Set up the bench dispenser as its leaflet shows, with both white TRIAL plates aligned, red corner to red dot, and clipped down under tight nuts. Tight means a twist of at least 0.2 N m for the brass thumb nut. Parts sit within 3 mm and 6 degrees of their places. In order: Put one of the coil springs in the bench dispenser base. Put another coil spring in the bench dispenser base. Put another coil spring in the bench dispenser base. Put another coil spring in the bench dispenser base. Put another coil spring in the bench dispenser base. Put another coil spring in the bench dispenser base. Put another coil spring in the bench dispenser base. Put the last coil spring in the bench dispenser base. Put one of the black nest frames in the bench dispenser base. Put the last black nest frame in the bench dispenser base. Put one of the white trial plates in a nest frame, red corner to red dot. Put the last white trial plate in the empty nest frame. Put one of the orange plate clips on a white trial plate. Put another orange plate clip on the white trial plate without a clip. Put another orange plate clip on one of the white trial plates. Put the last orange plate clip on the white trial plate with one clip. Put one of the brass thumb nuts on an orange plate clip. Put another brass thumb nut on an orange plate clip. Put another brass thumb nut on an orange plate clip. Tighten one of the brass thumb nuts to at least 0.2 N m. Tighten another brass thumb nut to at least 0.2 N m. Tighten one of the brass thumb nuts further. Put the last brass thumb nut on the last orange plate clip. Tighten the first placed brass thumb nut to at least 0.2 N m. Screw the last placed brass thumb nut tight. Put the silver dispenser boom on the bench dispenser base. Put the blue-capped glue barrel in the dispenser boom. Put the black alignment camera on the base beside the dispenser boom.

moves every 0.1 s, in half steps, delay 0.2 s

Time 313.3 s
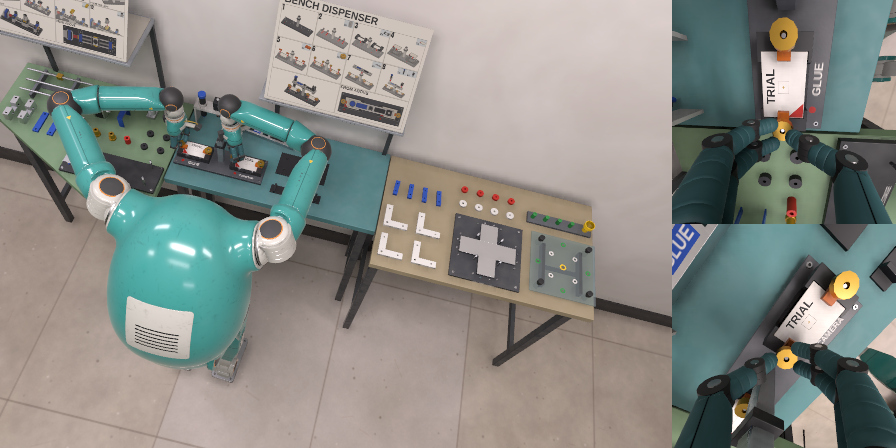C560 R473902527503600495538495408014t500485644i512516645m488517646e539848498 L426900534499600507477507403006t500510641i512486646m488488645e354842513

R503502500501614499500t500511496i500491497m500488496
R503504500500592500500t500505498i500495499m500494498
R503506503500546500500t500495502i500501500m500502501
R502508504500488500500t500494502i500502500m500504501
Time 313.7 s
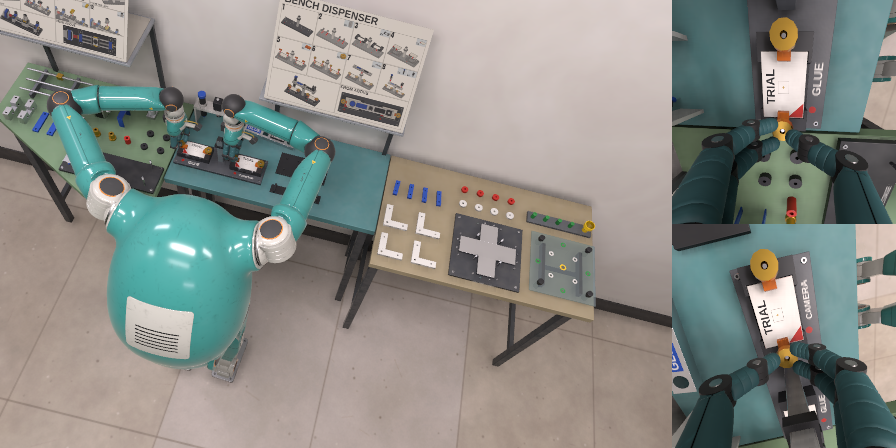C560 R474901527499600496454496411007t500491641i512514645m488515645e541846497 L426900534499600507477507403006t500510641i512486646m488488645e354842513

R499508504500430500500t500493502i500503500m500504500
R499508504499396501500m500503500
R497508503499384501500
R497506500500382500500t500496503i500501501m500500501
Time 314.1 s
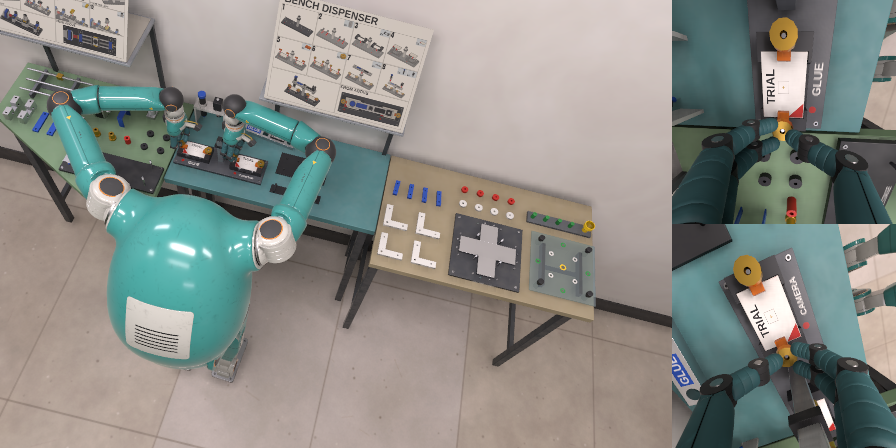C560 R473901527499600496457496410009t500490641i512515645m488518646e541847497 L426900534499600507477507403006t500510641i512486646m488488645e354842513

R499504499500382500500t500501501i500498500m500498500
R500502500499408499500t500503500
R500502500499454499500t500505498i500496499
R500502500500512500500t500506498m500497499
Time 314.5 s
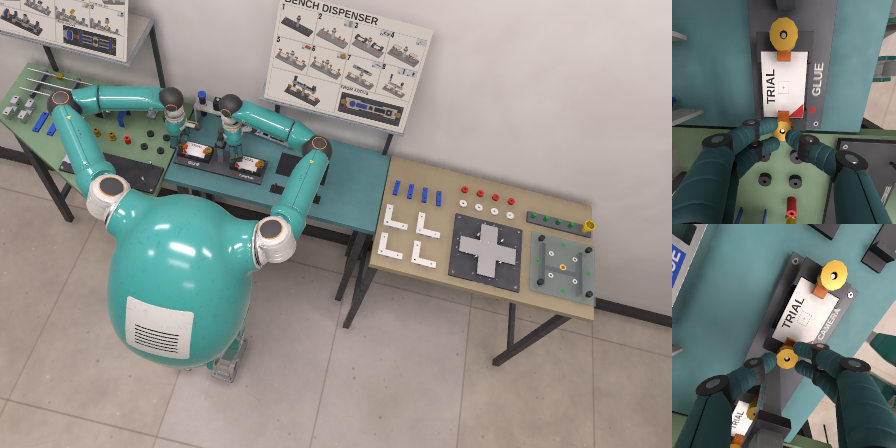C560 R473902527503600496542495409018t500483644i512518646m488519646e539847498 L426900534499600507477507403006t500510641i512486646m488488645e354842513

R503502500501570501500t500507498i500496499m500496499
R504502501500578500500t500507498i500496499m500495499
R501502501500542500500t500508497i500495499m500494499
R500502500t500509496m500493498
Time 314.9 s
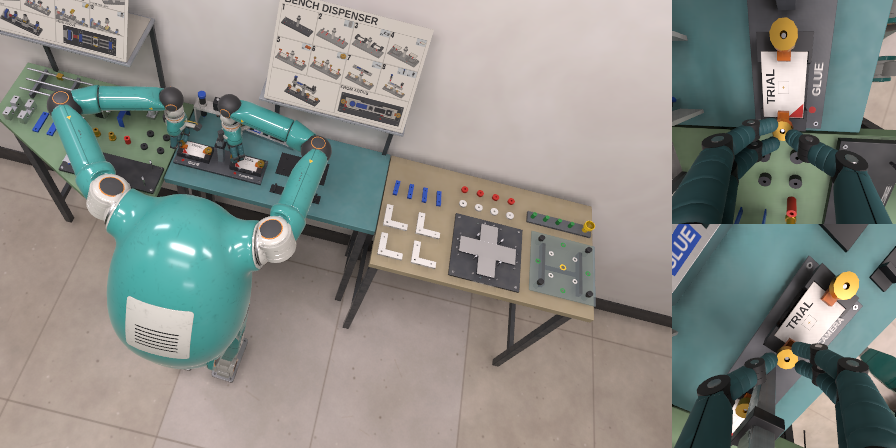C560 R473902527503600496538495407016t500485644i512516646m488519646e539848498 L426900534499600507477507403006t500510641i512486646m488488645e354842513

Rt500510496i500493498m500492498
Rt500511496
R503502500499526501500i500492498m500491498
R503502500500572500500m500491497
